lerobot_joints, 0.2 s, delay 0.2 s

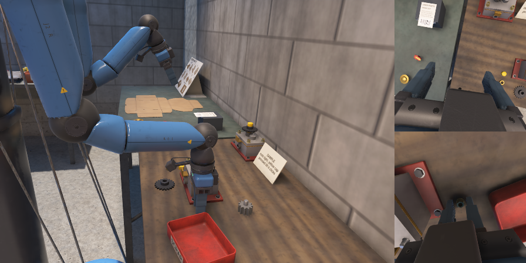R joints -14 3 79 0 -82 16, 433 -129 22, 0 0 -100, -4 -100 0, 24. L joints 23 -5 139 1 -107 -22, 412 350 318, 43 16 -89, 4 -99 -16, 94. Torso joints 823. Base. Camera 257 -781 517, 22 91 -36, 97 -22 4
{"right_j1.pos": -13.6, "right_j2.pos": 2.8, "right_j3.pos": 79.1, "right_j4.pos": 0.3, "right_j5.pos": -82.0, "right_j6.pos": 16.1, "right_grip.pos": 26, "left_j1.pos": 22.7, "left_j2.pos": -5.4, "left_j3.pos": 139.5, "left_j4.pos": 1.1, "left_j5.pos": -107.0, "left_j6.pos": -22.0, "left_grip.pos": 100, "t1.pos": 823.0, "forward.pos": 0.0, "left.pos": 0.0, "turn_left.pos": 0.0}

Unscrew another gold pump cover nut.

{"right_j1.pos": -16.0, "right_j2.pos": 5.0, "right_j3.pos": 85.6, "right_j4.pos": 0.0, "right_j5.pos": -90.8, "right_j6.pos": 58.5, "right_grip.pos": 26, "left_j1.pos": 22.7, "left_j2.pos": -5.3, "left_j3.pos": 139.3, "left_j4.pos": 1.0, "left_j5.pos": -107.0, "left_j6.pos": -22.0, "left_grip.pos": 100, "t1.pos": 823.0, "forward.pos": 0.0, "left.pos": -0.1, "turn_left.pos": 0.0}
